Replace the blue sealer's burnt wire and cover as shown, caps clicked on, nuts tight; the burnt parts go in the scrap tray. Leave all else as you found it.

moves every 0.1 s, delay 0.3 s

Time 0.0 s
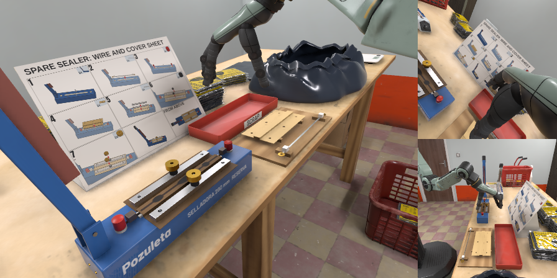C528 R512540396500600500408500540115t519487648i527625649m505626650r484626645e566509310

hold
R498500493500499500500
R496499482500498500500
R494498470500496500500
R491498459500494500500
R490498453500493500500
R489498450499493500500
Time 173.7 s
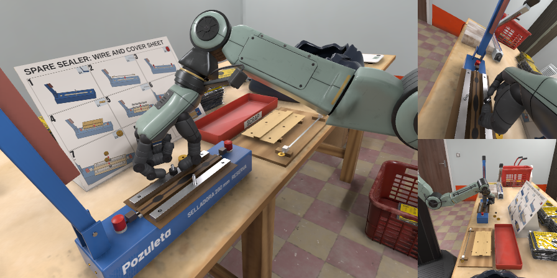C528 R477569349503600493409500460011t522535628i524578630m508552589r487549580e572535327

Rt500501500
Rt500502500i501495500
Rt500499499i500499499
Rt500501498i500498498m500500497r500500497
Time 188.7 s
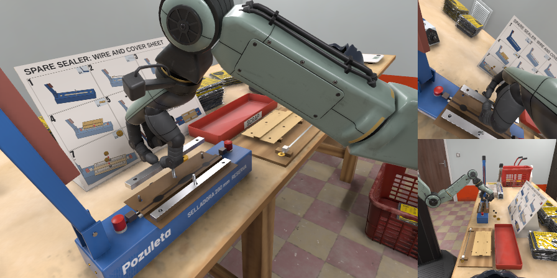C528 R474561345505600495426507567002t523540629i528568631m508554576r486552567e571539311

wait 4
R498492501
R493486503500501500500
R481488508501504501500
R469494513501506501500
R460497517501507501500
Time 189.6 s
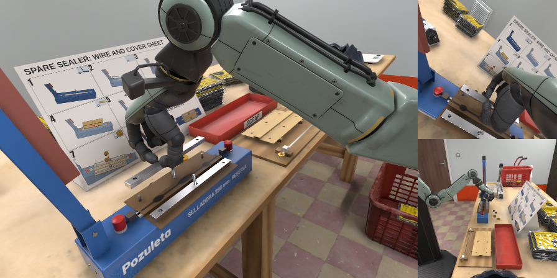C528 R474560345505600495426507567002t523540629i528568631m508554576r486552567e570538311

R457499519502508501500
R459503519502508501500
R463507516502507502500t503516491
R472514512502505502500
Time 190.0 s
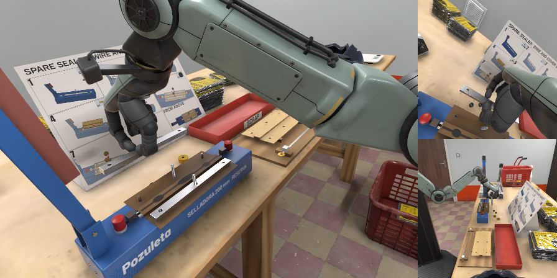C528 R461556351504600495432506573002t523540629i528568631m508554576r486552567e559531314

R481521508501503502500
R490529505501502502500
R496534503
R499537500
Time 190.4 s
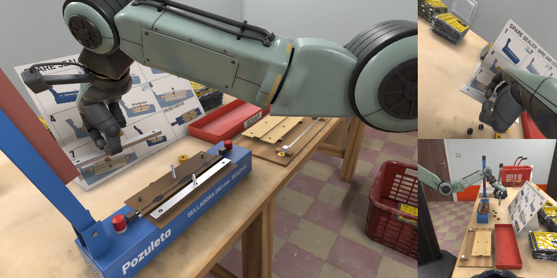C528 R445560358504600497440505580002t523540629i528568631m508554576r486552567e547519317

R500535500
R501528500
R501520500
R501514499
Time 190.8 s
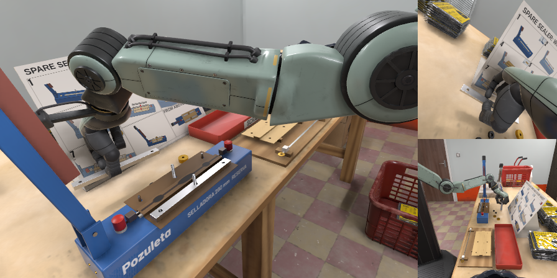C528 R442574360503600497441504581002t523540629i528568631m508554576r486552567e546517317

R500510499
R500505500
hold
hold
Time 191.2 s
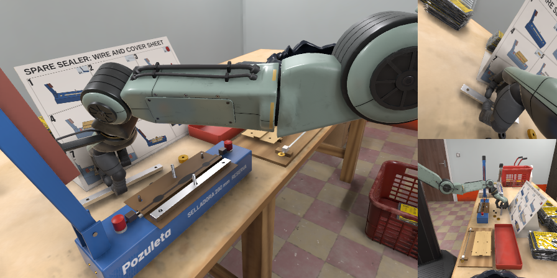C528 R443584360502600498441503581002t523540629i528568631m508554576r486552567e546518317

Rt503512494i500488493
Rt501504498i499496498
Rt500499500i500501500
hold
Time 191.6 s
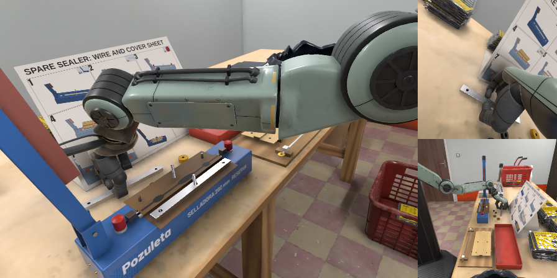C528 R442585360502600498441503581002t523540629i528568631m508554576r486552567e546517317

Rt500499500i501502500
Rt500498500i500502500
Rt499496500i499504500m500499502r500499502
Rt499494500i498508500m500499507r500498506
Rt499495500i497508500m500498509
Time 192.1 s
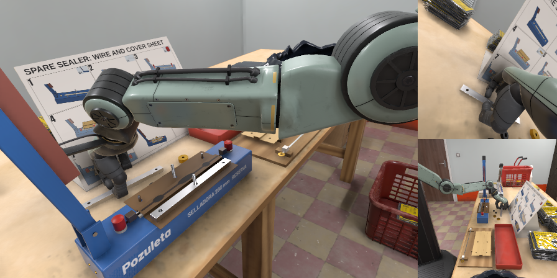C528 R442585360502600498441503581004t523539629i528570631m508554576r486552567e546517317

Rt499498500i497505499m500499509r500499507
Rm500500506r500499506
Rt500501500m500501504r500498505
Ri499500500r500499503
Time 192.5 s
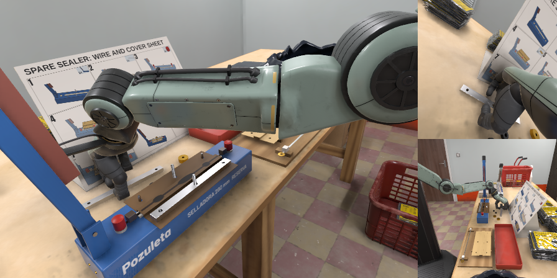C528 R442585360502600498441503581013t523533629i525578631m508552584r487550573e546517317

hold
Rm500500501r500500501
hold
hold
R500489500
